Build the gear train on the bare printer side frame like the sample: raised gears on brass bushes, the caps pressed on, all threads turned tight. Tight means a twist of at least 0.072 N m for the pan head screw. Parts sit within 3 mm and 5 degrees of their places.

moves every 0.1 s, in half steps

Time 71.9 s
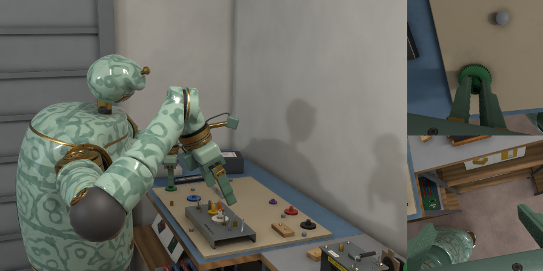C514 R512593497538591514533500406110e458579435 L471661699500600500500500400012e400619693

hold
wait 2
L500486500
L501470498
L510458489e512468520
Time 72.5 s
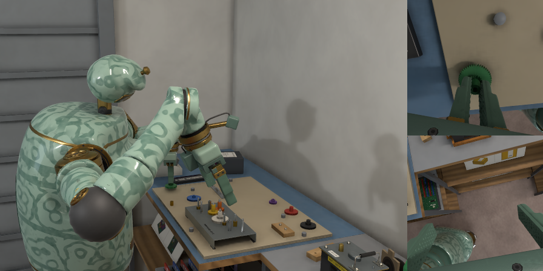C514 R512593497538591514533500406110e458579435 L471657699500600500500500400012e400617694

L522450478e527462527
L535442457e543452535
L543440437e559442539
L547446421e569442537
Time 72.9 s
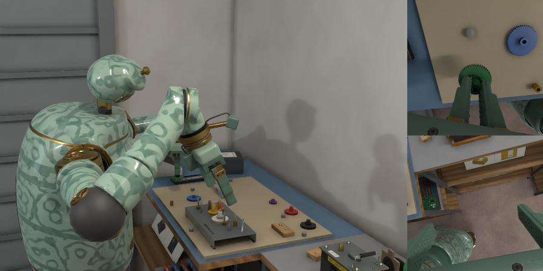C514 R512593497538591514533500406110e458579435 L478647690500600500500500400012e408607702

L547456412e580444532
L545468406e588444526
L543476403e594448518
L540482399
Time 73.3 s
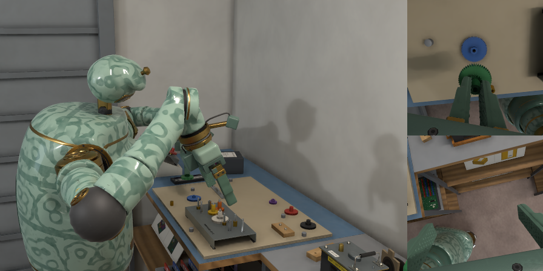C514 R512593497538591514533500406110e458579435 L489639668500600501500501400012e427595708

L538486398
L536492397
L535496396
L533500396
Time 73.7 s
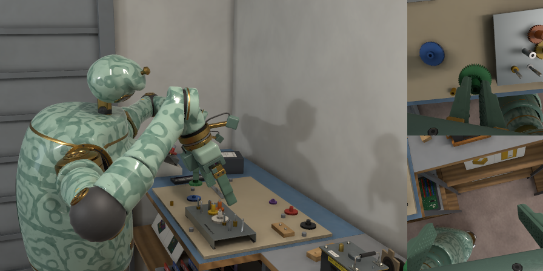C514 R512593497538591514533500406110e458579435 L497638646499600501500501400012e452581706

L528504395e616448449
L520508403e602454444
L515508413
L507508434
